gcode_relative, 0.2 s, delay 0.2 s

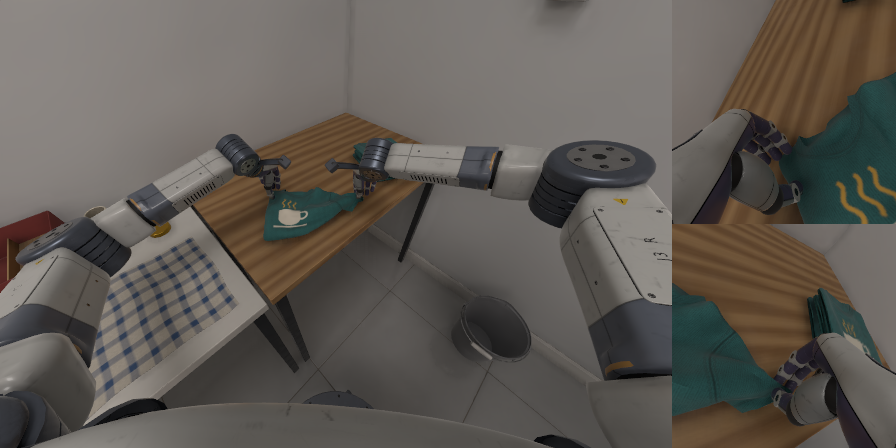R 675 -28 51, 3 1 -100, 99 11 3, 0, tips 17 42 122, 21 58 125, 4 56 125, -13 52 122, -28 54 109. L 682 246 45, 3 0 -100, -100 1 -3, 33, tips 15 -23 124, 21 -71 126, 4 -71 125, -12 -72 122, -28 -74 110. Base. Head 4 48. Camera 128 6 515, 67 5 -74, 7 -100 0

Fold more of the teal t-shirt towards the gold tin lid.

T2 G91 G1 X0.0 Y-0.1 Z-8.7 A0.0 B0.0 C0.0 S32.9
